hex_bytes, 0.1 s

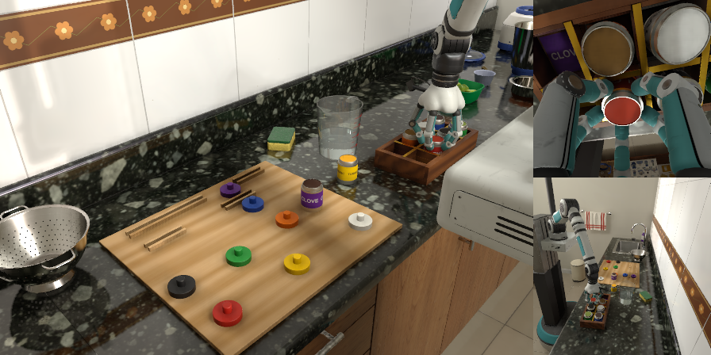R 409 543 1097, 0 100 0, 94 0 -35, 44, tips 0 -30 146, 29 -9 147, 18 25 147, -17 24 147, -28 -9 147. Base. Camera 1463, -2 50 86, 100 3 0

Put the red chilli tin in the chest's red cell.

7FC7FB801800800800D1880080080080D7FE7FF80C80C80A7FD80F80D7EF7FD800800800800
